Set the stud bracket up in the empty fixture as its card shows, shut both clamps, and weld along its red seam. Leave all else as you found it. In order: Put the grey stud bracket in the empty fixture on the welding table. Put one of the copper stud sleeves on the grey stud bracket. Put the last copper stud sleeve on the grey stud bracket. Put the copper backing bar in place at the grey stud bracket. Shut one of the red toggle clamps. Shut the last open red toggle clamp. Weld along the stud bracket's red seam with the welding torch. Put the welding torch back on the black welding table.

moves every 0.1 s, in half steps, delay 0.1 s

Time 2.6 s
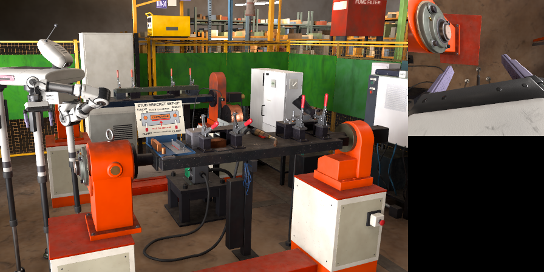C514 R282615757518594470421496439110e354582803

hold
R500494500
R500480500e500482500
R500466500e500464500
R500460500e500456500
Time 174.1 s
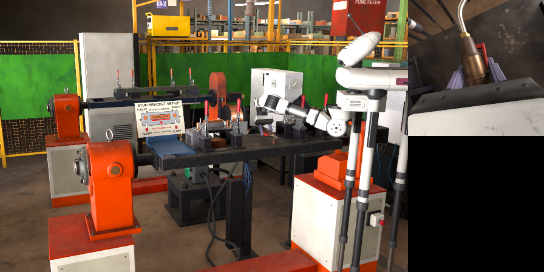C514 R598649849515581443403502477051e597590792

R485510544501502502500e528508542
R485508543e527518538
R486508540501500502500e526520536
R487506535e523518531
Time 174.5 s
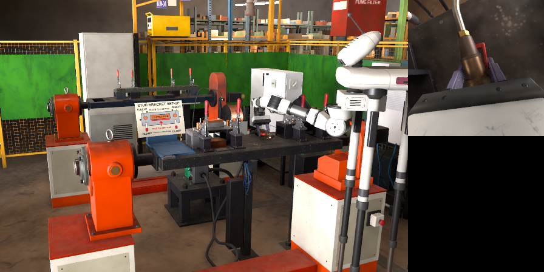C514 R595651859515582444403503477051e603593803

R492506521e515512517
R497506508498502501500e504506503
R498504501e498504496
Re500502496
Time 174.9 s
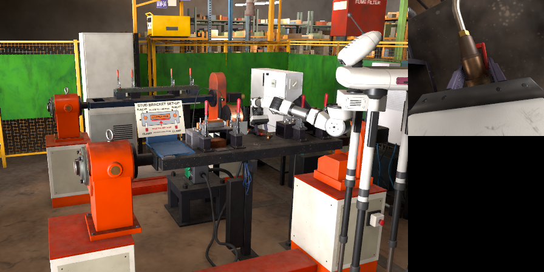C514 R594652863515583446403502477051e607595808

hold
hold
hold
hold
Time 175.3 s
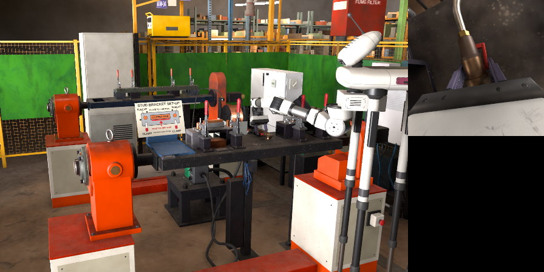C514 R594652863514582445403502477050e607595808

R500494500
hold
hold
hold
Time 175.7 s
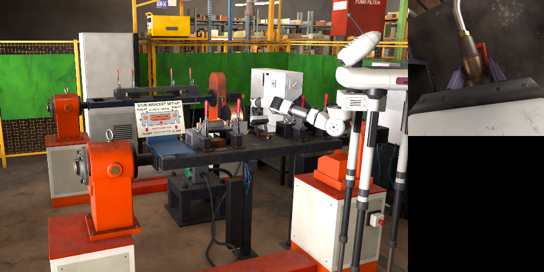C514 R594652863515582445403502477050e607595809

hold
hold
hold
hold
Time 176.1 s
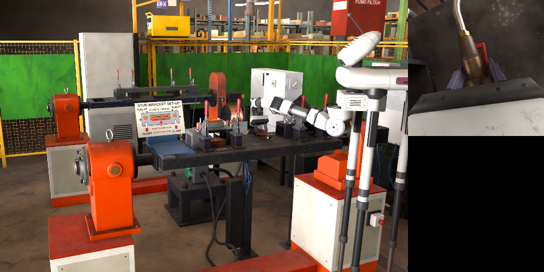C514 R594652863515582445403502477050e607595809

hold
hold
hold
hold
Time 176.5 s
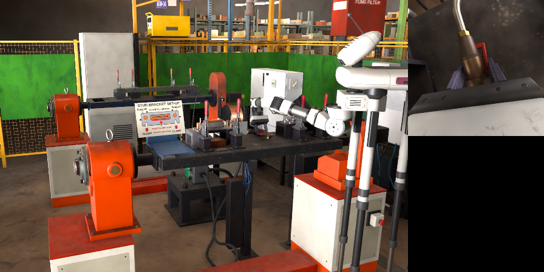C514 R594652863515582445403502477050e607595809

hold
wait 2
R500498500
R500504500
R500508500
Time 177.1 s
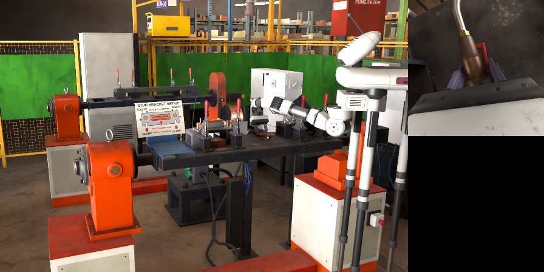C514 R594652863515582445403502477050e607595809

R500512500
R499496503494500501500
R499488503496500502500e498494496
R501488502501500502500
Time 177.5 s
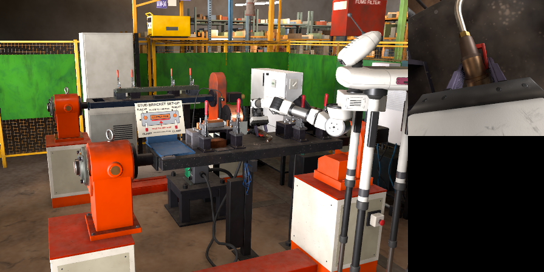C514 R593653863515581444403502477051e608595809

R500496500
hold
hold
hold
